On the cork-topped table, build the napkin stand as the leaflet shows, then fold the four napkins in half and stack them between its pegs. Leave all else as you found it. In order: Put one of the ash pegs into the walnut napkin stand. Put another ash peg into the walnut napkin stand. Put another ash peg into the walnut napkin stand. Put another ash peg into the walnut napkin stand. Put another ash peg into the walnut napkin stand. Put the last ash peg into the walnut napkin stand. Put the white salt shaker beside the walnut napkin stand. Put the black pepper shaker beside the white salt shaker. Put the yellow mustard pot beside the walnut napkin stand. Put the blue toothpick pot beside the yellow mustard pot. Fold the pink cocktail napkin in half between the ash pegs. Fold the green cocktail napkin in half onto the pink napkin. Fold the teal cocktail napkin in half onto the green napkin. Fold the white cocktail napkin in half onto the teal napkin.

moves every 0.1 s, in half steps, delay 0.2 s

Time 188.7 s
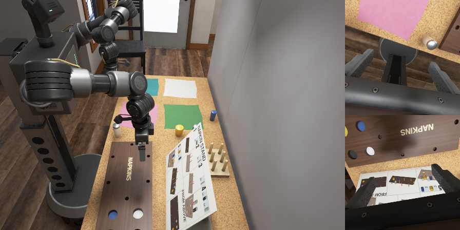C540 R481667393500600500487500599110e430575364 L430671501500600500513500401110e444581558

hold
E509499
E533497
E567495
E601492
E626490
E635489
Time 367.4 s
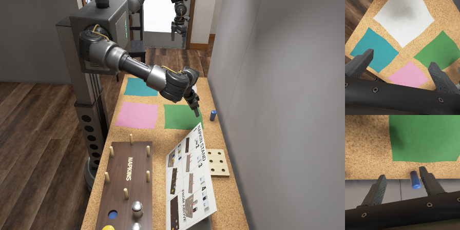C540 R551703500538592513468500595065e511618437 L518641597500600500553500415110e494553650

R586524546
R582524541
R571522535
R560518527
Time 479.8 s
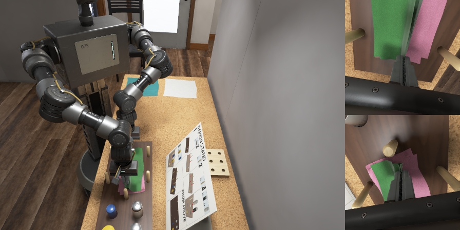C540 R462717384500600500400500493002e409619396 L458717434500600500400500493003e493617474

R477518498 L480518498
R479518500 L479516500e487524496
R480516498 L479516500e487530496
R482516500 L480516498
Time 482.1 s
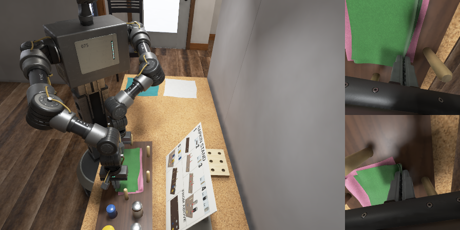C540 R451724383500600500400500494002e400623391 L448724433500600500400500494003e485625472

hold
R497500500
hold
hold
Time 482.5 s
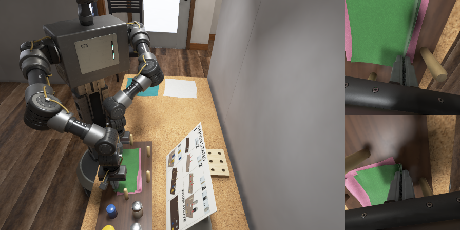C540 R450724383500600500400500494002e399623391 L447724433500600500400500494003e484626471

hold
R500500500500500500513 L500500500500500500513
hold
hold
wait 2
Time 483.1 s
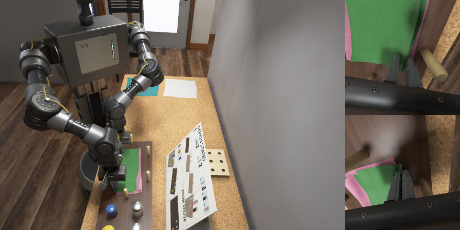C540 R450724383500600500400500494012e399623390 L447724433500600500400500494016e484626471

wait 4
R500496500 L499496501
R497492500 L497492500
R497486500 L497488500
R494482500e497482494 L494482500
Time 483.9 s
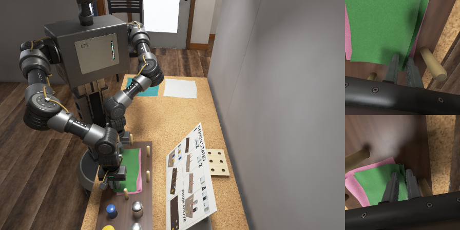C540 R450724383500600500400500494015e399623390 L446724433500600500400500494016e484625471

R496476499 L494476500
R496472499 L496472502
R497468500 L497468500
R501466501 L501466501
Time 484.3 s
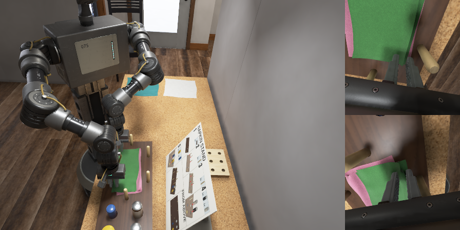C540 R449720382500600500400500494015e397619389 L446720433500600500400500494016e485623471

R506466503 L507466501
R509466502 L510466501
R511466502 L510466501
R511466502 L510468501e508470500
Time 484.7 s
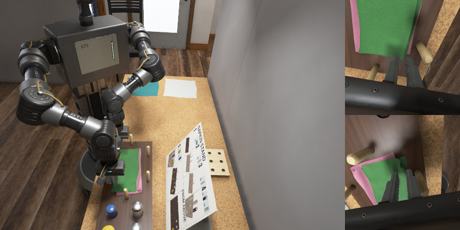C540 R450713383500600500400500494015e397615389 L446713433500600500400500494016e486618471

R510470501 L510470501
R508472500 L509474502
R507478501 L506478503
R504484501 L506484500
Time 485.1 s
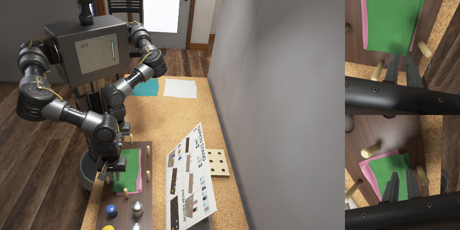C540 R452707383500600500400500494015e398611389 L448707433500600500400500494016e488613472

R504490501 L504490501
L503494500
hold
R500498500
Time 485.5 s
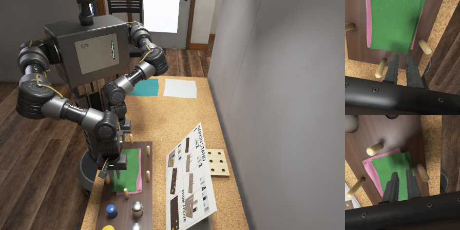C540 R453705383500600500400500494015e398609390 L449705434500600500400500494016e489612472

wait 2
R499496501500500500540 L500496503500500500540
R500490503500500500540 L502490504500500500540
R500482506500502500540 L506482505500502500540
R500474508500506500540 L509474508500506500539
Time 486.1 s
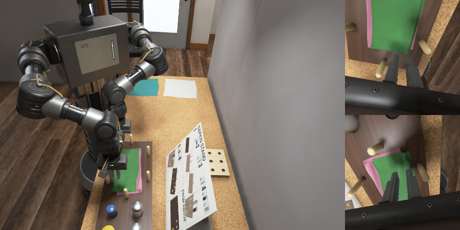C540 R453704383500600500400500494015e398609390 L449704434500600500400500494016e490611472

R498468514500510500500 L514466515500510500500
R497464521500512500500 L518466525500512500500
R495470533500516500500 L526472534501516499500
R494478543500520500500 L531480544500520500500
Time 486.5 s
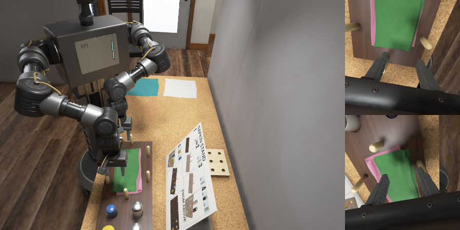C540 R453700385500600500400500498059e396606389 L451699436500600500400500498060e493607474

R491490551500524500500e497490500 L534488552501524501500
R490494556500526500500e499484501 L535492553501526501500
R489496560501526501500e506482505 L537496555501526499500
R490496561500526500500e504486504 L537496552500526500500
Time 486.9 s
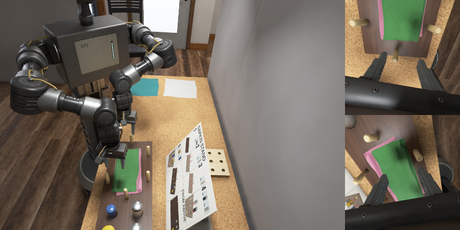C540 R451696393500600500401500512059e395603389 L457696444500600500401500512060e503604479

R490496561500526500500e507498504 L537498552500526500500
R490498561500526500500e506502503 L535498551500526500500
R492496560501524501500 L534496546501524499500
R493498556501522501500e516494509 L529496542503522500500e531486528
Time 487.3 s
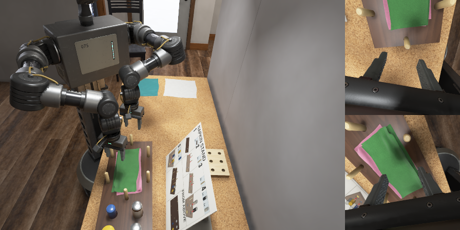C540 R450695405500600500404500529059e396602390 L464695454500600500404500529060e512602486

R494498548501518501500e518484510 L525496536501518501500e525486526
R495498539500514500500e513482509 L520498529500516500500
R496498526500510500500 L512500519500510500500
R499498516500506500500 L509500511500506500500
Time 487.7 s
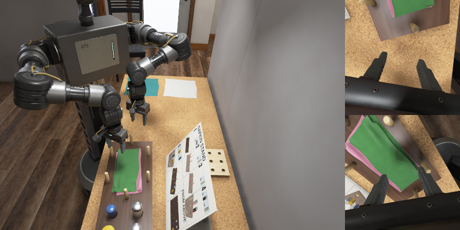C540 R449695415500600500409500542059e399600391 L470694461500600500409500542060e517600491

R499500507
hold
hold
hold
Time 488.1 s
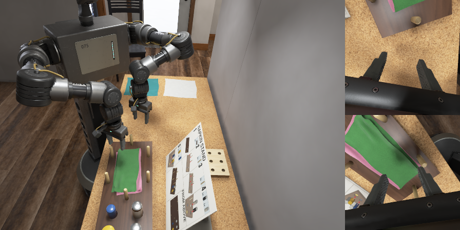C540 R448695418500600500411500545059e400599392 L471694463500600500411500546060e518599492

hold
B500500503
B500500508
B500500516
B500500523
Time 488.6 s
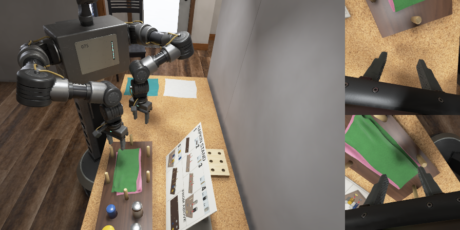C540 R449695418500600500410500544059e401599392 L472694464500600500410500545060e519599493

R503500503 L503500503 B500500529
B500500534
B500500540
B500500547
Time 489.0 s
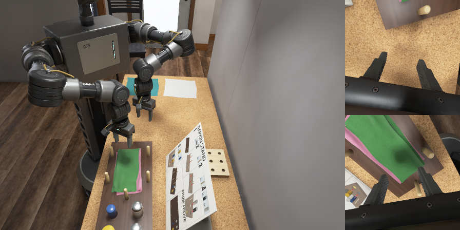C540 R457695422500600500408500538059e409599392 L476694469500600500408500539060e520599500

R501498502 B500500552
B500500558
B500500562
R499500503 B500500566
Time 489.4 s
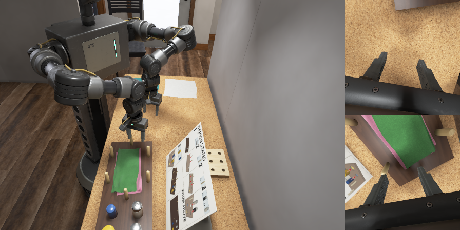C540 R474694434500600500403500523059e433599397 L485694483500600500403500523060e524599522

L499498503 B500500570
B500500574
B500500577
B500500581
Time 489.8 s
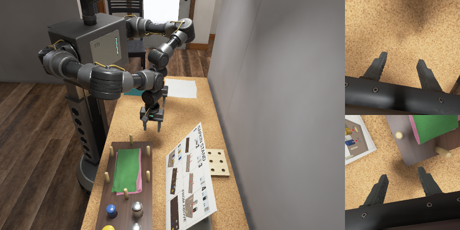C540 R492695452500600500400500503059e459599408 L493694503500600500400500503060e523599549

R501498502 B500500584
B500500586
B500500587
B500500588
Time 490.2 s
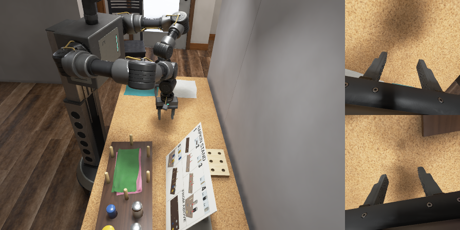C540 R508694478500600500402500479059e487599427 L497694528500600500402500479060e515599580

B500500589
B500500590
B500500589
B500500587
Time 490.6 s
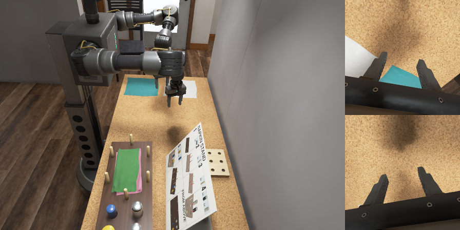C540 R518694509500600500411500455059e510599454 L494694554500600500411500455060e499599609

B500500586
B500500584
B500500583
B500500578
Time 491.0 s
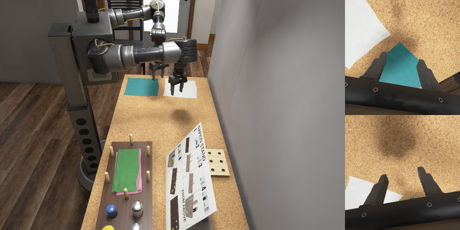C540 R519694540500600500425500434059e525599486 L485694578500600500425500434060e476599633

B500500576
B500500573
B500500568
B500500563
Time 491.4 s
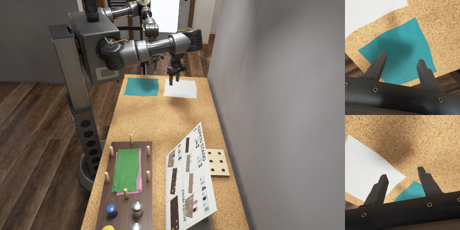C540 R514694568500600500442500419059e532599516 L472694598500600500442500419060e451599648

R500500497 B500500558
L501500498 B500500554
B500500549
B500500542
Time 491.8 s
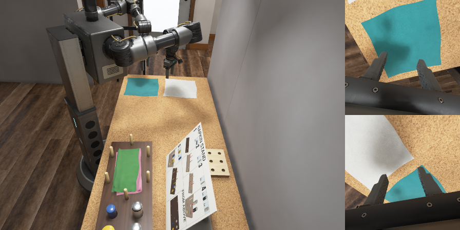C540 R506694588500600500457500410059e533599541 L459694610500600500457500410060e430599656

B500500537
R501500499 B500500531
B500500525
L502500499 B500500518
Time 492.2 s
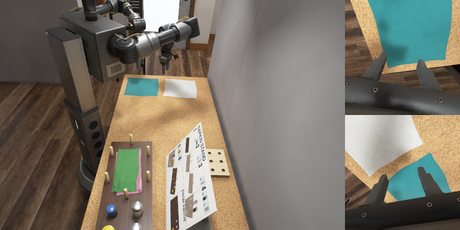C540 R499694600500600500467500406059e531599556 L450694617500600500467500406060e416599660

R502500499 L503500497 B500500511
hold
hold
R500500497
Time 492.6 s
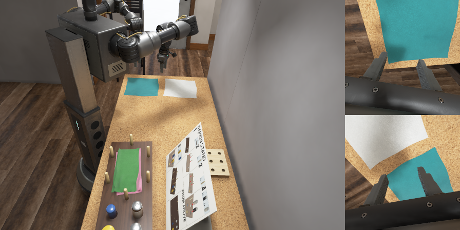C540 R496694604500600500471500404059e530599561 L447694619500600500471500404060e411599660

hold
hold
hold
R497502500 L498502497
R496506501 L493506495500498500500
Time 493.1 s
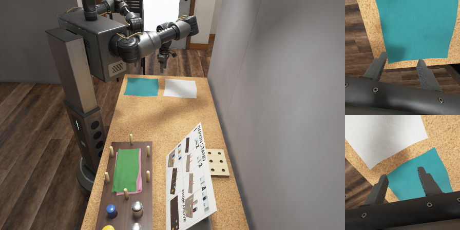C540 R496695604500600500471500404059e530599561 L447694619500600500470500404060e411599660

R491512502500496500500 L488512491500496500500
R488516501500492500500 L483518488500492500500
R481524502500488500500 L478526482500488500500
R477530503500486500500 L471532477500486500500
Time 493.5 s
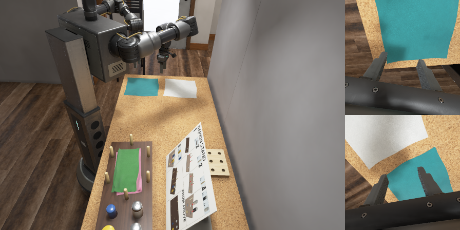C540 R495697604500600500473500404059e529601562 L446696617500600500473500404060e412601660

R474538503500482500500 L469536474500484500500
R472540504500480500500 L465540472500482500500
R470542504500480500500 L465540469500480500500
R468540505500480500500 L465540469500480500500
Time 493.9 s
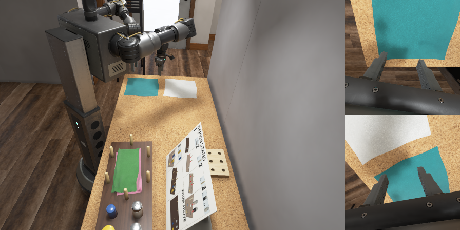C540 R490703605500600500484500401059e527606566 L440703613500600500483500401060e413608660

R468538505500482500500 L468538472500482500500
R471534505501484502500 L472536474500484500500
R477528503501486502500 L475530479500486500500
R481524502500488500500 L481522482500488500500
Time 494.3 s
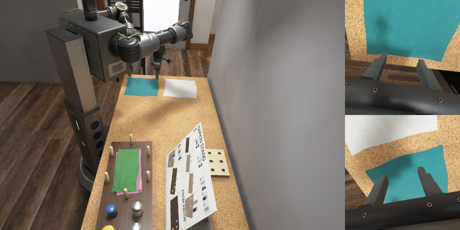C540 R485710606500600500495500400059e524610569 L434710608500600500494500400060e415614659

R488516501 L487516487500492500500
R491510502500496500500 L494510492
R496504501 L496506498500498500500
hold
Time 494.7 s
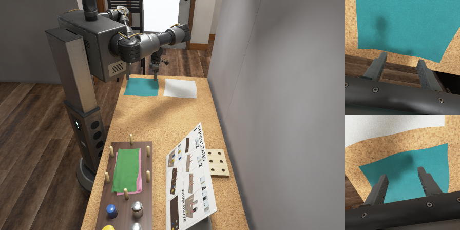C540 R482714606500600500501500400059e521614572 L431714605500600500501500400060e416620657

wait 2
R500502500 L500502500
R500506500502498499500 L500506500498500501500
R500514500 L500512500
R500520500 L500518500
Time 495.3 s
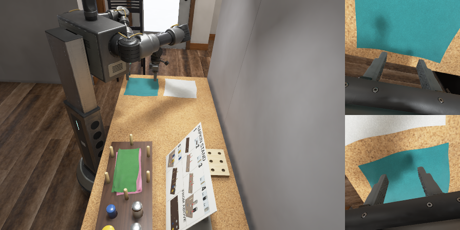C540 R481715606500600500502500400059e521615572 L431715605500600500502500400060e416620657

R500528500 L500526500e502516496
R500532500 L502534499
R500540500e492524506 L502540499
R503542500 L502544499
